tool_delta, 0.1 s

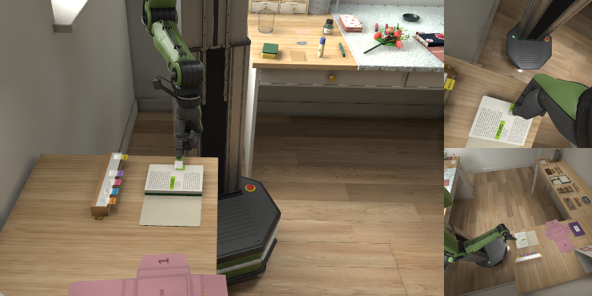R -94 776 1006, -16 64 -75, 22 77 60, 0, tips 15 43 125, 16 53 126, 6 45 64, -10 42 56. Base. Camera 827, 2 60 80, 100 -3 0

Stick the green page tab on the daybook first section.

R499503503500500500500t501509497i502489496m500500500r500500501 B500500500
